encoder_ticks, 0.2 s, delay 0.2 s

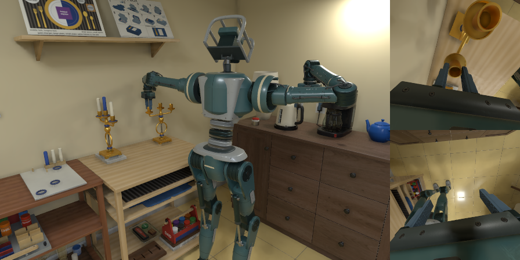R joints 114 84 -88 129 -71 108 -131, 300 -335 409, 0 0 -100, 0 -100 0, 110. L joints 62 107 -77 54 -75 83 -53, 158 780 294, 0 0 -100, -2 -100 0, 29. Torso joints 480. Base. Camera -1143 -745 696, 74 61 -28, 63 -77 -2
3349,3003,1044,3519,1243,3276,552,110,2749,3260,1174,2663,1191,2996,1441,29,480,0,0,2048

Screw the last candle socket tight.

3350,3003,1045,3520,1244,3277,553,110,2766,3259,1167,2661,1182,3000,850,17,480,0,0,2048
